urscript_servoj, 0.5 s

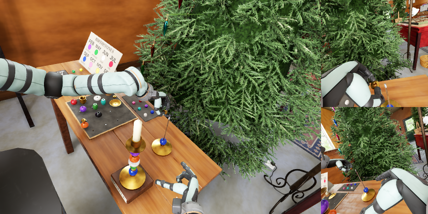R joints 4 40 -9 111 98 -49 43, 432 -175 184, 0 93 -37, 100 0 0, 61, tips 13 -11 103, 13 89 104, 5 36 63. L joints 48 20 -37 92 45 -89 110, 572 17 198, 17 -49 -86, -94 -34 0, 7, tips 15 -25 90, 15 -52 92, 5 -36 57. Torso joints 361. Base. Camera 172 -323 662, 56 52 -64, 76 -63 15
servoj([0.0725, 0.6895, -0.1542, 1.9358, 1.7059, -0.8475, 0.7562]) # right
rq_move(64) # right
set_thumb([0.013, -0.011, 0.103]) # right
set_index([0.013, 0.089, 0.104]) # right
set_middle([0.005, 0.036, 0.063]) # right
servoj([0.8460, 0.3510, -0.6517, 1.6043, 0.7811, -1.5594, 1.9154]) # left
rq_move(234) # left
set_thumb([0.015, -0.025, 0.090]) # left
set_index([0.015, -0.052, 0.092]) # left
set_middle([0.005, -0.036, 0.057]) # left
set_torso([0.361])
set_base([0.000, 0.000, 0.0000])

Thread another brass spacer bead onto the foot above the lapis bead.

set_thumb([0.013, -0.010, 0.103]) # right
set_index([0.014, 0.089, 0.104]) # right
servoj([0.8824, 0.2984, -0.6712, 1.5330, 0.7478, -1.5455, 1.9197]) # left
rq_move(241) # left
set_thumb([0.014, -0.026, 0.089]) # left
set_index([0.015, -0.049, 0.091]) # left
set_middle([0.005, -0.036, 0.056]) # left
